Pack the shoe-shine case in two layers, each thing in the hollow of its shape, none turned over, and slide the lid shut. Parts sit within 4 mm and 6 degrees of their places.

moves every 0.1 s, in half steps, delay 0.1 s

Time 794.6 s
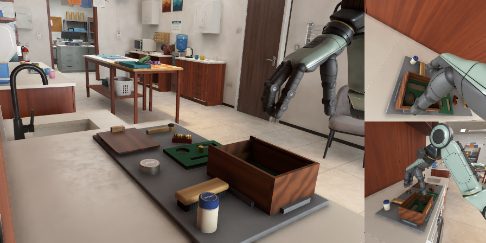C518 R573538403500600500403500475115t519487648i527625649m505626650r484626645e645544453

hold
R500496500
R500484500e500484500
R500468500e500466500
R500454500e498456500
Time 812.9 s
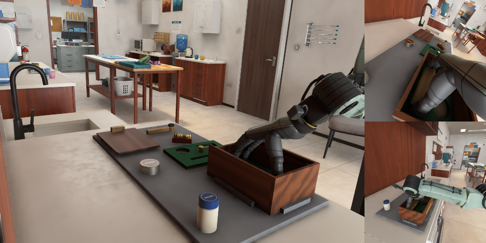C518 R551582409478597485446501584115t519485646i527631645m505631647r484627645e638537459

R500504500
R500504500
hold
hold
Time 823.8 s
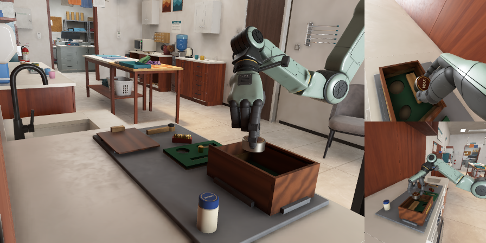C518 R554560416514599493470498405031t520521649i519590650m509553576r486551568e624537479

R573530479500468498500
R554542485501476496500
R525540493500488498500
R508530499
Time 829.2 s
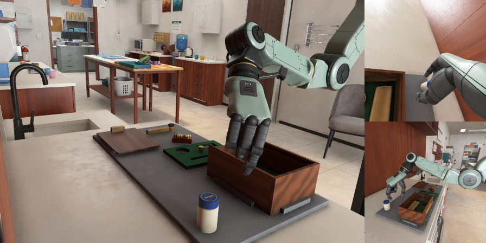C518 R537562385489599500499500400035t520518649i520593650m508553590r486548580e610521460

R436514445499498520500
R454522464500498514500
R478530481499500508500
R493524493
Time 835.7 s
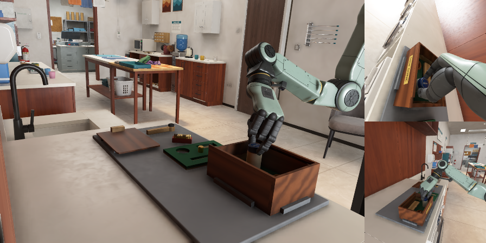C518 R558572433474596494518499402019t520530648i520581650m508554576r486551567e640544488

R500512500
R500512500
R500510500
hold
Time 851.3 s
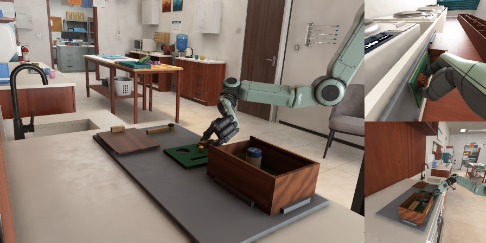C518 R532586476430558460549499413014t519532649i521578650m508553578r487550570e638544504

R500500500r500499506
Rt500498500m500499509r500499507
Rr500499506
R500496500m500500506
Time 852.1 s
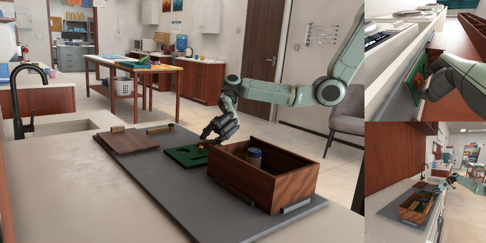C518 R532582476429559461548499412021t520528649i520585650m508552588r487548579e638544504

R485474510506530487500t500502500i500498500m500500501r500500501
R485488510504532484500t500503499i500496499m500500499r500499500
R485496510504532482500t500500501i500501500m500500501r500500501
R485496510504532482500i500501500
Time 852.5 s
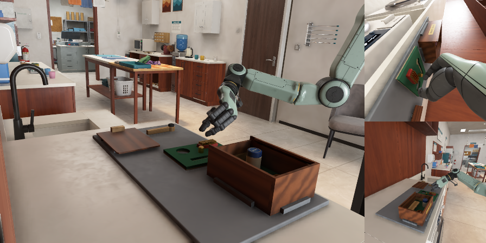C518 R529577479430568479528498404015t520532648i520580650m508552589r487548580e640545503

R485496510502532484500
R484496512502532484500
R484496512500532484500
R482496512500532484500
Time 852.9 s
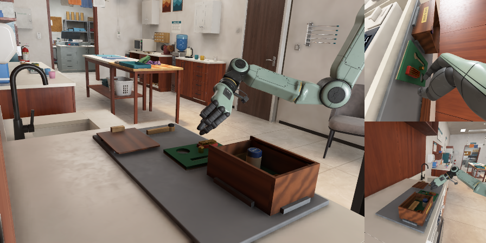C518 R526576483437577497503499400016t520531649i520581650m508553590r487548580e640545501

R482498514498532482500
R482496514496532483500
R484498512496532483500
R484496512496532483500
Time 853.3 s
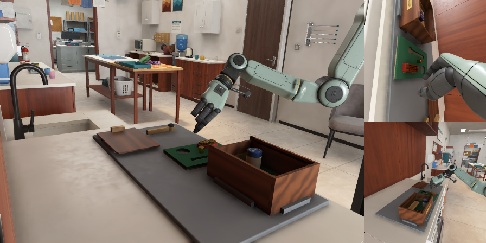C518 R522576486448585510478498402016t520532649i520581650m508553590r487548580e637544501

R482496514494532483500
R482498514494532485500
R482498516494532485500
R482498516492532485500
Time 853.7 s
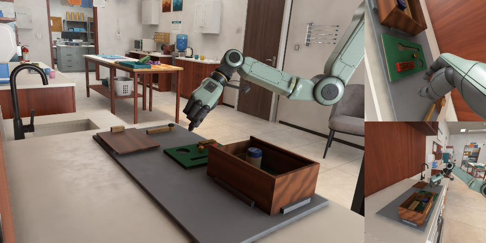C518 R519576490463591517455499411016t520532649i520581650m508553590r487548580e632542500

R482496516490532487500
R484498516490532487500
R484498516490532487500
R482498516487532488500
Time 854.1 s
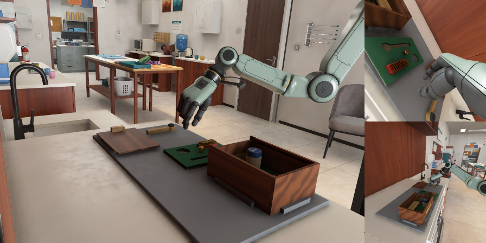C518 R516576493479596517434499425016t520532649i520581650m508553590r487548580e627540501

R482498518487532490500
R484498518487532490500
R484498518485532490500
R484498518485532492500
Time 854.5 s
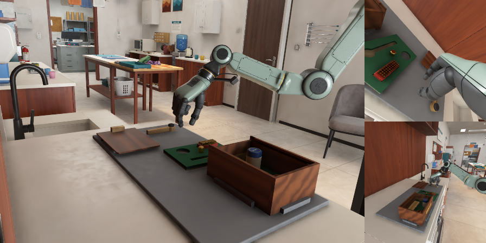C518 R512576497491599511417499444016t520532649i520581650m508553590r487548580e623537502

R484498518485532494500
R486500518485532494500
R485498520485530494500
R485498520485530494500
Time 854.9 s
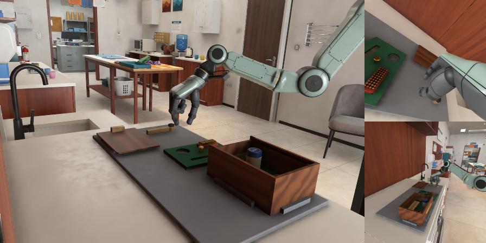C518 R509575500499600500406499466016t520532649i520581650m508553590r487548580e620536504

R486498518484532496500
R486500518484532498500
R488500519482532500500
R488500519482532500500
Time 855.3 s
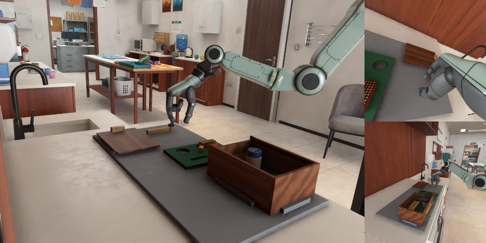C518 R506575504501599487401500489016t520532649i520581650m508553590r487548580e618535505

R488500519484532500500
R487500521484532502500
R488500519483532504500
R488500517483532504500
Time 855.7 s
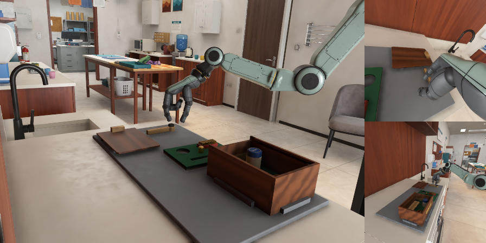C518 R503575508496597474401500514016t520532649i520581650m508553590r487548580e619535507

R490500517483532504500
R490500519485532506500
R490500519485532508500
R490500517485532508500
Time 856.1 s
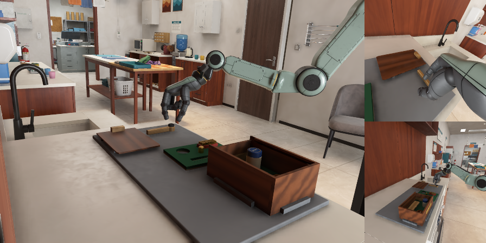C518 R500575511485592464408500538016t520532649i520581650m508553590r487548580e621536507

R490502517485532508500
R490502515487532510500
R490500515487532510500
R490500515486532512500
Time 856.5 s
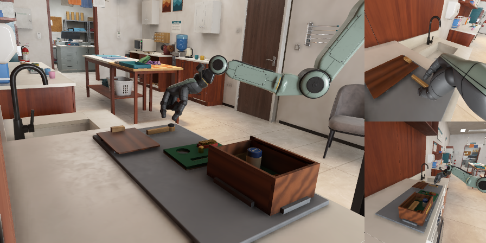C518 R497575515470586459420500560016t520532649i520581650m508553590r487548580e624538506

R490504515488532513500
R490510513490532513500
R493520509493524509500
R497528506495514505500
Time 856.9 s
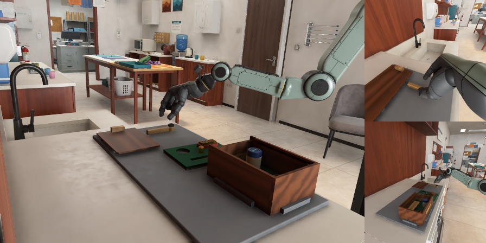C518 R493575518452579461437500577016t520532649i520581650m508553590r487548580e627539504

R498520504
R500506500500502502500
R500500500
hold
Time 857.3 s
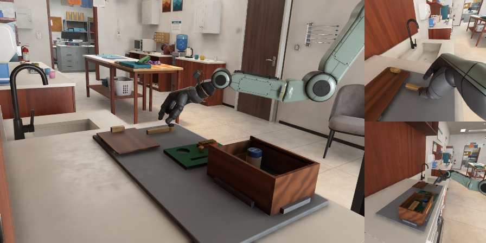C518 R493579519447576462442500581016t520532649i520581650m508553590r487548580e628540504

hold
R500510500
R498520500
R500528500
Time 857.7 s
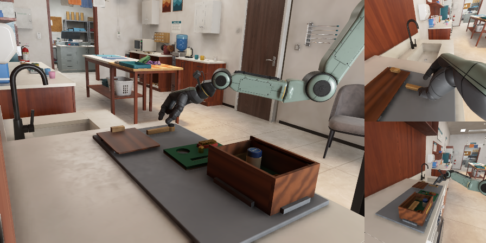C518 R493580519447576462442500581016t520532649i520581650m508553590r487548580e628540504

R500532500
R500530500
R500520500
hold
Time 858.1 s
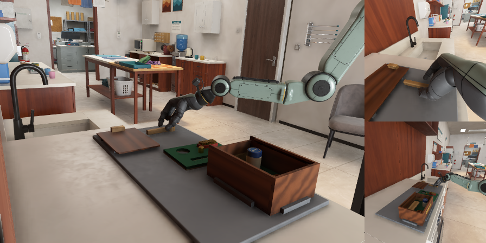C518 R492587519447576462442500581016t520532649i520581650m508553590r487548580e628540504

hold
R500500500t500504500i500498500
Rt499507499i500495500
R500500500i500495500
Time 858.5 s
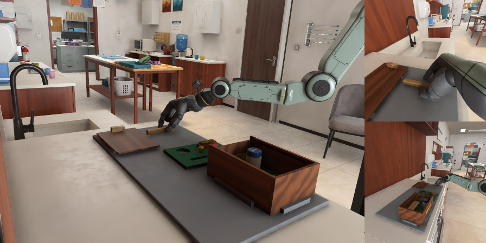C518 R493588519447576462442500581015t520532649i520580650m508553590r487548580e628540504

Rt500506500i501494500
Ri501494500
Rt500504500i500495500
Rt500505500i500495500
